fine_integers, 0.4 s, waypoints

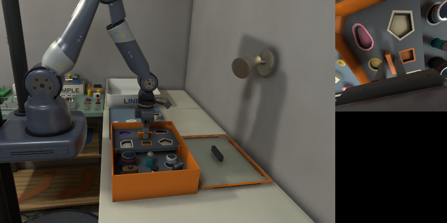R 409 18 84, 0 0 -100, 0 -100 0, 24. Base. Camera 269 -869 533, 23 90 -36, 97 -22 7
40890,1811,8370,-31403,45,70,2358,0,0,0

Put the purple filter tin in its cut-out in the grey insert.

41112,3069,11744,-31422,170,-11,2359,0,-3,-3
